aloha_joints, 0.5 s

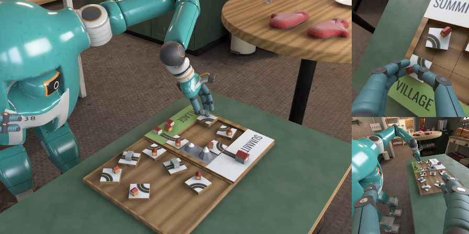R joints 54 56 18 120 127 -87 63, 384 -158 275, -10 94 -34, 99 9 -5, 126, tips 0 -75 146, 12 74 147, -12 74 147. L joints 95 104 -79 135 -116 85 1, 422 428 49, 24 43 -87, 54 -81 -24, 6, tips 0 12 145, 12 -8 145, -12 -14 147. Torso joints 367. Base. Camera 1112 -282 679, -64 53 -55, 64 77 1
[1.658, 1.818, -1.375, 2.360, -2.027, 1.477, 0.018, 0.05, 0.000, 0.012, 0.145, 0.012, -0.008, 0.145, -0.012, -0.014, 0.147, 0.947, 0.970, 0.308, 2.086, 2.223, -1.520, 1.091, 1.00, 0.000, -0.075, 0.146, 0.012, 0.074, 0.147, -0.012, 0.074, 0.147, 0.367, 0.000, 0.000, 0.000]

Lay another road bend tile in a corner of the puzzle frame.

[1.640, 1.817, -1.384, 2.361, -2.049, 1.461, 0.029, 0.05, 0.000, 0.014, 0.145, 0.012, -0.009, 0.146, -0.012, -0.015, 0.147, 0.947, 0.970, 0.308, 2.086, 2.223, -1.520, 1.092, 1.00, 0.000, -0.075, 0.146, 0.012, 0.074, 0.147, -0.012, 0.074, 0.147, 0.367, 0.000, 0.000, 0.000]
